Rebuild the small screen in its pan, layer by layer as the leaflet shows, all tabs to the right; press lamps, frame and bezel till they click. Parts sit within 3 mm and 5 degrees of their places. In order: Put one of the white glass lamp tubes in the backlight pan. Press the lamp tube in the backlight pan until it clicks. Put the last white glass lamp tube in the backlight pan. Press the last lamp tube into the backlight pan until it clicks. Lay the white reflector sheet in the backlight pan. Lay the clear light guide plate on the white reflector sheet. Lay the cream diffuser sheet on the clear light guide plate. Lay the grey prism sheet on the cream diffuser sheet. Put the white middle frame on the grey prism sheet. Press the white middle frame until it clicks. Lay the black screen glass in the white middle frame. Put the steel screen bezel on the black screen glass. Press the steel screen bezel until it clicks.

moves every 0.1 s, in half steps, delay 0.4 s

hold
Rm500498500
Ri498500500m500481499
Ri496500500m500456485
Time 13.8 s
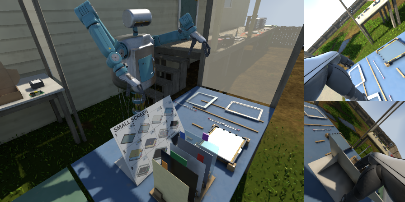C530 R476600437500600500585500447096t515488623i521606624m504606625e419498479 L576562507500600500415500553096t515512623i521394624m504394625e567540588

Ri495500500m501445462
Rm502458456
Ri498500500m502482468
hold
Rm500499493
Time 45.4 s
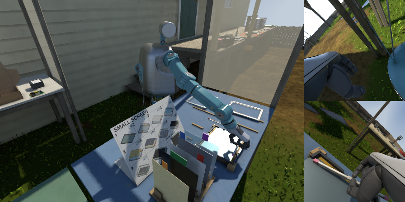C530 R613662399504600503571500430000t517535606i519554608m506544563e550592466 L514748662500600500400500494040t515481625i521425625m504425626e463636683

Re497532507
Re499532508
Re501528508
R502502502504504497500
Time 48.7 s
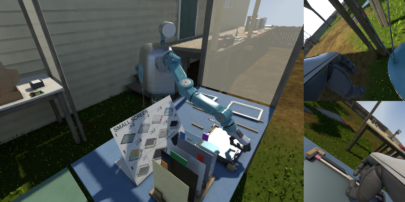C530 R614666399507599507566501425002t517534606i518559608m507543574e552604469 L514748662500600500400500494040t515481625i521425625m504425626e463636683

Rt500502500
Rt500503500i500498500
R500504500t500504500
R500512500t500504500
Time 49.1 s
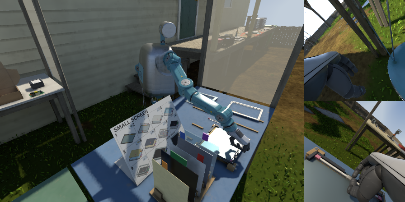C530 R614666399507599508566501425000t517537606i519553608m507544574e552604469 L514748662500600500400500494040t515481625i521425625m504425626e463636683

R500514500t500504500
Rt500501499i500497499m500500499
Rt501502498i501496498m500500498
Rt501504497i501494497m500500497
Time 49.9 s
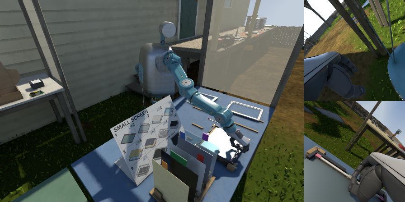C530 R614667399507599507566501425000t517540606i519550607m507544572e553605470 L514748662500600500400500494040t515481625i521425625m504425626e463636683

R500492500493494507500m500500497
R502484500490490510500t501506497m500500497
R502480502489488508500
R500484502493492505500t501504498i501498498
Rt500497501i499505500m500500502
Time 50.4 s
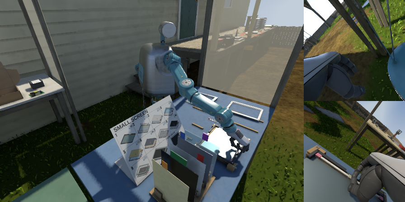C530 R614667399505600505567501426000t517540606i519550607m507544567e552604469 L515748662500600500400500494040t515481625i521425625m504425626e463636683

Rt500491500i498513500m500500505
Rt500489502i498514501m499500506
Rt500491501
Rt500495500i499505500
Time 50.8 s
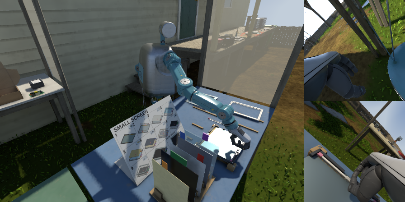C530 R614664399500600500571500430000t517540606i520551607m507544566e550602468 L514748662500600500400500494040t515481625i521425625m504425626e463636683

Rt500498499m500500502
Rm500500502
R500506500m500500502
R500516500
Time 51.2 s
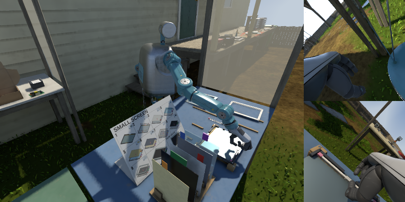C530 R614664399500600500571500430011t517529607i518565608m506544572e550602468 L514748662500600500400500494040t515481625i521425625m504425626e463636683

R500524500
R500526500
R500520500
hold
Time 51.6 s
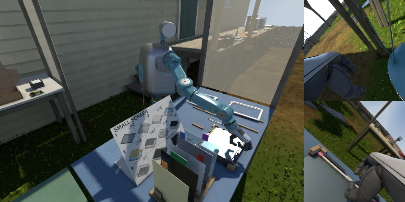C530 R614665399500600500571500430012t517528606i517566608m506543574e551603469 L514748662500600500400500494040t515481625i521425625m504425626e463636683

hold
hold
Rt500505500i500495500
hold
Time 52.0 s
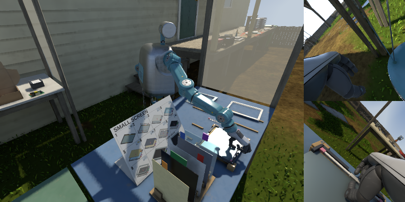C530 R614669399500600500571500430012t517528606i517566608m506543574e553605470 L515748662500600500400500494040t515481625i521425625m504425626e463636683

Ri501495500
Ri501495500
Rt500501500i501495500
Rt500501500i500495500
Rt500502500i500495500
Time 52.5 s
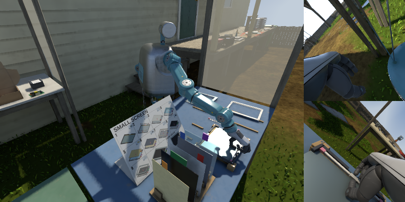C530 R614669399500600500571500430005t517533606i518562608m506543574e553605470 L514748662500600500400500494040t515481625i521425625m504425626e463636683

Rt500503500i500500499
Rt500503500i500501499
Rt500503500i500501499
Rt500503500
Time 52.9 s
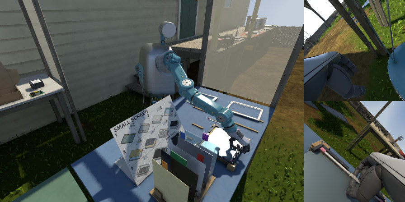C530 R614669399500600500571500430001t517534606i518557609m506543574e553605470 L515748662500600500400500494040t515481625i521425625m504425626e463636683

Rt500499500
Rt500500498i500497498m500500499
Rt501502497i501495497m500500497
Rt501504497i501494497
Ri501495498m500500497
R500500500500498500500m500500497
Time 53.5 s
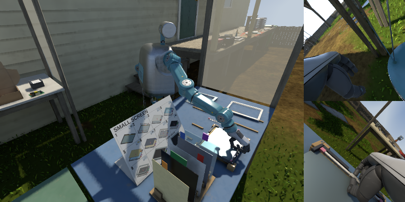C530 R614669399500600500571500430000t517537607i518559608m506544574e553605470 L514748662500600500400500494040t515481625i521425625m504425626e463636683

R500500498m500500497
Rt500504499m500500497
hold
Rt500502499i500498499
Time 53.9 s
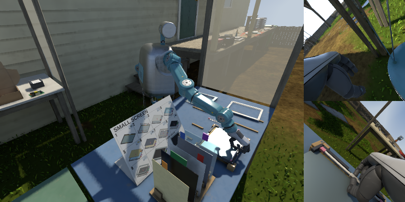C530 R614669399500600500571500430000t518537605i519557607m506544570e553605470 L515747662500600500400500494040t515481625i521425625m504425626e463636683

Rt500500499i500501500m500500502
Rt500499500m500500502
Rt500498500i500502500
Rt500497500i500502500
hold
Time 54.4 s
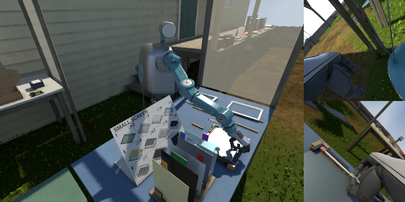C530 R614669399500600500572500430000t518537606i519557607m506544567e554605470 L514748662500600500400500494040t515481625i521425625m504425626e463636683

Ri499502500m500500502
Rt500498501i499502500m500500503
R500492502m500499503
R500480502t500499501i500500501m500500504
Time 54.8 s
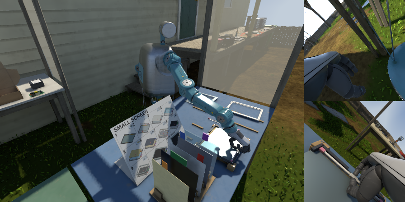C530 R614669398500600500572500430002t518535605i519559607m506544569e554605470 L514748662500600500400500494040t515481625i521425625m504425626e463636683

R498478502500498502500t500505500i501495500
Rt500505500
R500498500500500500500i501495500
Ri500495500
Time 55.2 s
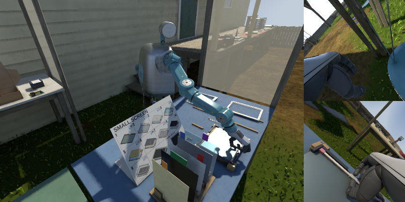C530 R614667399500600500572500430005t518533606i518562608m506543573e552604469 L515748662500600500400500494040t515481625i521425625m504425626e463636683

Ri500495500
Rt500501500i500495500
Rt500502500
Rt500504500
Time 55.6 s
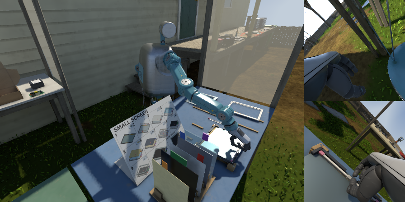C530 R614666399500600500572500431000t518537606i519556608m506544574e551603469 L515748662500600500400500494040t515481625i521425625m504425626e463636683

R500506500t500504500
R500514500t500502500i500499499
R500514500t501501499i501497498m500500499
Rt500501498m500500497
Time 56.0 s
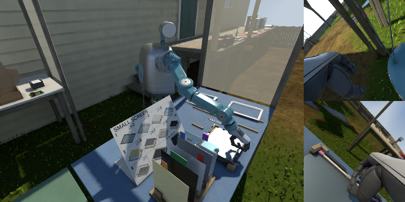C530 R614666399500600500572500431000t518539607i519552609m506544574e551603469 L514748662500600500400500494040t515481625i521425625m504425626e463636683

Rt501503498i501496498
Rt501505497i501495497m500500497
Rt501506497i501495497m500500497
Rm500500497
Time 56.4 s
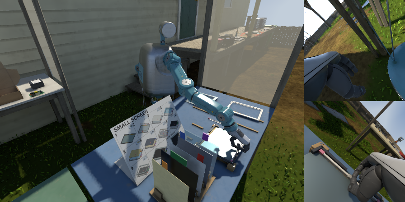C530 R614667399500600500572500431000t518540606i520551607m506544573e552604469 L514748662500600500400500494040t515481625i521425625m504425626e463636683

Ri500495498m500500497
R498508502m500500497
R498514500m500500497
R498520500m500500497
R496526499m500500497
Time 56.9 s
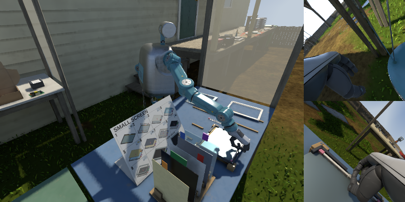C530 R614668399500600500572500431000t518540606i521550607m506544569e552604469 L514748662500600500400500494040t515481625i521425625m504425626e463636683

R496526499
R494524501m500501498
hold
hold
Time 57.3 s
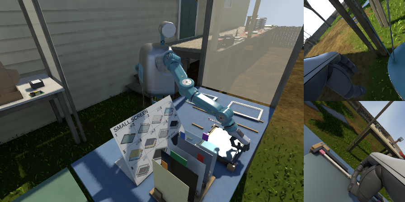C530 R614668399501600500572499431000t518540605i520550606m506544565e554604470 L514748662500600500400500494040t515481625i521425625m504425626e463636683

R494500501
R494476501
R496454501
R498444502
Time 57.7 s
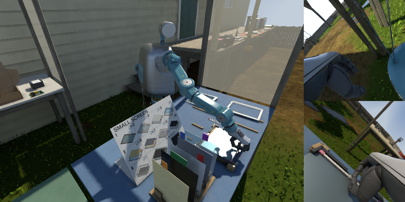C530 R615668399501600500572499431000t518539605i520550606m506545563e554605470 L514748662500600500400500494040t515481625i521425625m504425626e463636683

R500464502
hold
hold
hold
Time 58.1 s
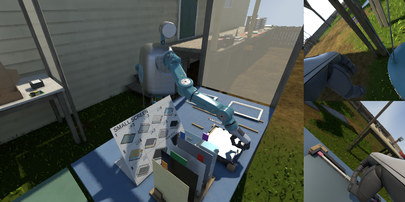C530 R614662399500600500572500431000t518540606i519550607m506545563e549601468 L514747662500600500400500494040t515481625i521425625m504425626e463636683

Rt500502499i500499499
Rt500501499m500500502
R502498500500506500500t500500499i500501500
R506492501500516500500t500495501i499507500m500499505
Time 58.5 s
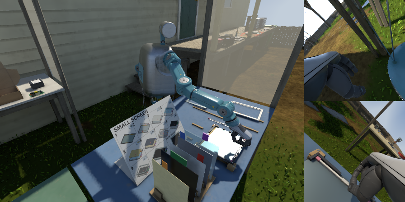C530 R614659399500600500572500431000t518540606i519550607m506545563e548600468 L514748662500600500400500494040t515481625i521425625m504425626e463636683

R513488506500526500500t500490501i499513501m500497506
R519484513500534500500t500489501i498514501m500499505
R525484526500536500500m500500503
R530486541500538500500i499504500m500501505
R535488557500538500500e508494499
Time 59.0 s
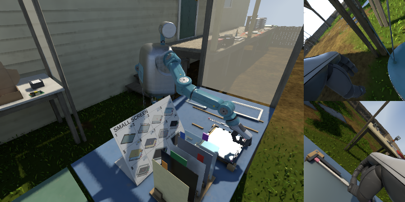C530 R615658399500600501566500425000t517537606i519555607m506544566e548599467 L514747662500600500400500494040t515481625i521425625m504425626e463636683

R539490572500540500500e513494502
R546492585500538500500t500501500i500499500e527480501
R549494593500536500500e543458500
R548498597502534500500e555448502
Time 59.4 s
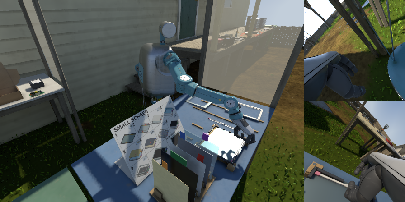C530 R620655406500600500544500410012t517528607i517566608m506543573e548596467 L514747662500600500400500494040t515481625i521425625m504425626e463636683

R547502601502530500500e563454509
R547502603502528500500
R547502601502526500500
R547506601502524500500e577480531
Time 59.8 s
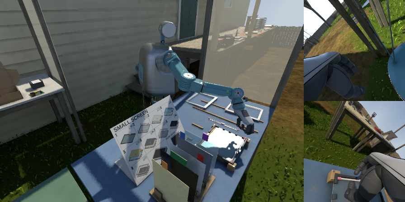C530 R630653424500600499518499402011t517528607i517566608m506543574e557589467 L515748662500600500400500494040t515481625i521425625m504425626e463636683

R547510601502522502500e576490539
R547512601500522502500e577498545
R545514602500522500500e578496551
R545516602502520500500e580498559
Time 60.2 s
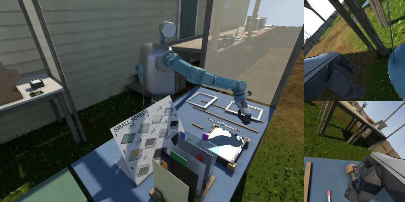C530 R640654446501600500498500400011t517529607i517566608m506543574e572582472 L514747662500600500400500494040t515481625i521425625m504425626e463637683

R546518597502518500500
R538526587500518500500
R528532568500514500500
R518526544500508500500
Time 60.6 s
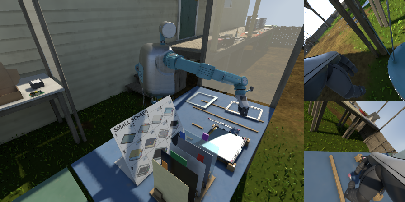C530 R649656468500600500482500402011t517529607i517566608m506543574e589582483 L514748662500600500400500494040t515481625i521425625m504425626e463636683

R509512519
hold
hold
hold
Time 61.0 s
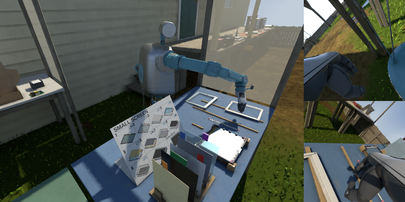C530 R657662485500600500471500404011t517529607i517566608m506543574e600585494 L515748662500600500400500494040t515481625i521425625m504425626e463636683

hold
B501502496
B505508485
B511515469
B517521454
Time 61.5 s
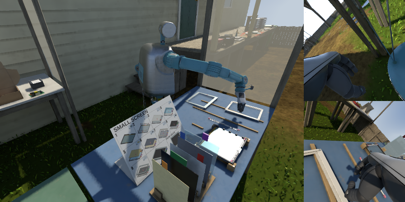C530 R657663486500600500470500404011t517529607i517566608m506543574e600585495 L514748662500600500400500494040t515481625i521425625m504425626e463636683

B521526443
B524529436
B525531433
B524530435
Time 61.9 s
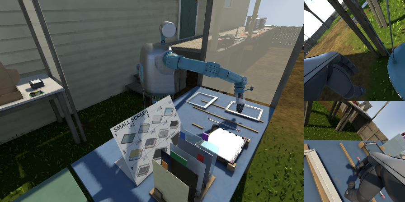C530 R651663481500600500464500407011t517529607i517566608m506543574e593585494 L521747667500600500400500501040t515481625i521425625m504425626e474636694

B522527440
B519523449
B514517462
B508510478
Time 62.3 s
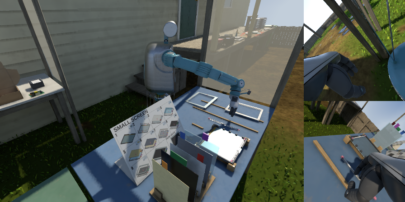C530 R634663471501600500446500416011t517529607i517566608m506543574e579585494 L543748679500600500402500521040t515481625i521425625m504425626e502636715

hold
hold
hold
hold
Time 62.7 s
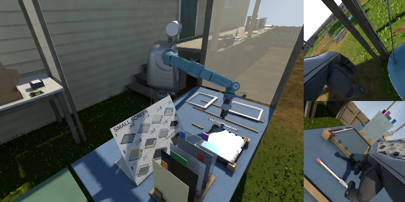C530 R620663465500600500435500424011t517529607i517566608m506543574e570585496 L560748684500600500406500534040t515481625i521425625m504425626e521636724

hold
hold
R506528499500502500500
R512554500
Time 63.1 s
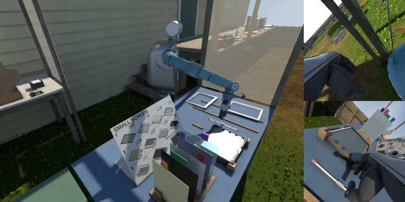C530 R619663465500600500434500425011t517529607i517566608m506543574e570585496 L560747684500600500406500535040t515481625i521425625m504425626e521636724

R511558502500502502500
R506544501
R502536500
R502532500
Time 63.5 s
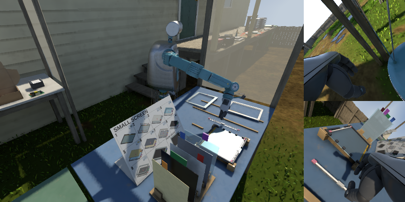C530 R620667465500600500434500425011t517529607i517566608m506543574e573588498 L560747684500600500406500535040t515481625i521425625m504425626e521636724

R500520500
hold
hold
Rt500504500i500495500
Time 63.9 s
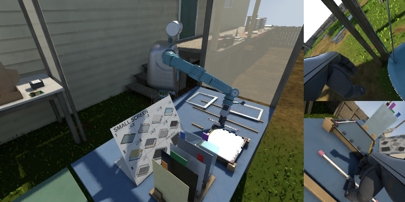C530 R621676465499600500433500426011t517529607i517566608m506543574e577594501 L560747684500600500406500535040t515481625i521425625m504425626e521636724

hold
hold
Rt500503499i500495500
Rt500502500
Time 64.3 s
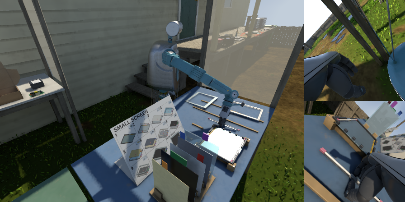C530 R621678465499600500433500426008t517530607i518563608m506543574e577594502 L560748684500600500406500535040t515481625i521425625m504425626e521636724

Rt500502500i500495500
Rt500502500i500496500
Rt500503500i500496501
Rt500499500i500500501
